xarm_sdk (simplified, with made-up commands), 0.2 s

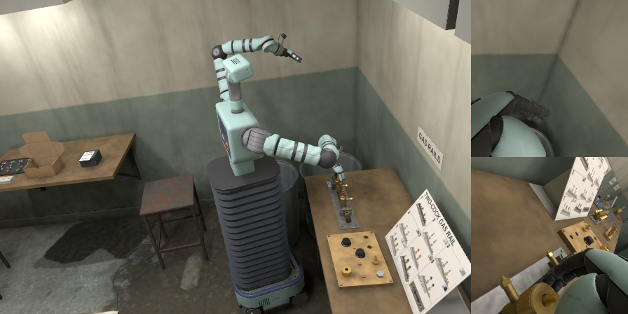R 422 -224 82, 0 0 -100, -1 -100 0, 45, tips 13 11 105, 18 68 105, 4 68 105. L 426 237 598, 65 -54 -53, -41 -84 36, 81, tips 13 10 103, 18 -89 104, 3 -89 105. Base. Camera -292 -1665 1287, 12 84 -53, 96 -24 -16
right.set_servo_cartesian([422.0, -223.5, 82.3, 179.7, -0.1, -0.5])
right.set_gripper_position(472)
right.move_thumb(12.9, 10.8, 104.5)
right.move_index(17.7, 67.9, 105.3)
right.move_middle(3.8, 68.5, 105.3)
left.set_servo_cartesian([426.2, 237.2, 597.6, 145.9, -50.1, 1.4])
left.set_gripper_position(850)
left.move_thumb(12.7, 10.3, 103.3)
left.move_index(17.8, -89.0, 104.3)
left.move_middle(3.4, -89.5, 105.3)
base.move(0.0, 0.0, 0.0)

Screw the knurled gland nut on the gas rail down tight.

right.set_servo_cartesian([422.3, -223.6, 81.8, 179.8, 0.0, -0.6])
right.set_gripper_position(476)
right.move_thumb(13.1, 10.8, 104.5)
right.move_index(17.7, 67.7, 105.3)
right.move_middle(3.8, 68.4, 105.3)
left.set_servo_cartesian([426.8, 238.1, 597.3, 146.0, -50.2, 1.4])
base.move(-0.1, -0.1, 0.0)
